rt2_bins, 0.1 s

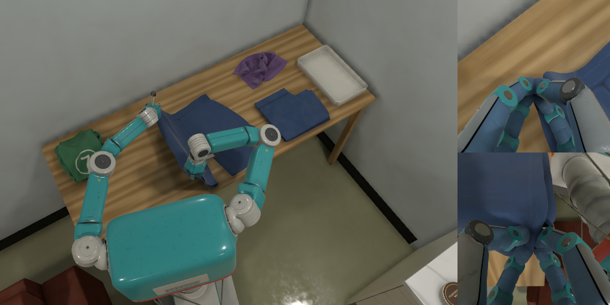R 289 -134 981, -5 19 -98, -86 49 14, 7, tips 0 -14 119, 5 0 122, 0 7 124, -9 0 122. L 713 -32 910, 70 -13 -70, 20 -90 38, 0, tips 0 6 122, 3 0 125, 0 -6 125, -10 0 119. Base. Camera -353 -107 2351, 45 -12 -88, -27 -96 0

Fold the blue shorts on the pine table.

0 129 130 128 128 128 129 255 128 128 128 128 128 128 128 128 128 128 128 128 128 133 128 128 128 129 255 128 128 128 128 128 128 128 128 128 128 128 128 128 129 126
